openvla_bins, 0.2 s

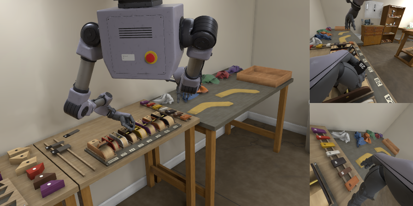R 171 -29 1805, 0 94 35, 38 -32 87, 96, tips 15 -12 123, 26 105 124, 5 106 125, -16 106 122, -40 102 103. L -137 156 1617, 46 88 -12, -76 32 -57, 0, tips 17 -47 118, 21 -54 122, 5 -45 117, -12 -43 55, -28 -40 51. Base. Camera 1698, -6 -92 -39

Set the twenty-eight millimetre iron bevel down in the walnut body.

128 128 128 128 128 128 255 128 128 128 128 128 128 128 128 128 128 128 128 128 128 128 126 131 131 129 127 125 0 128 127 129 127 131 127 128 127 131 128 128 128 128 128 128 128 128 128
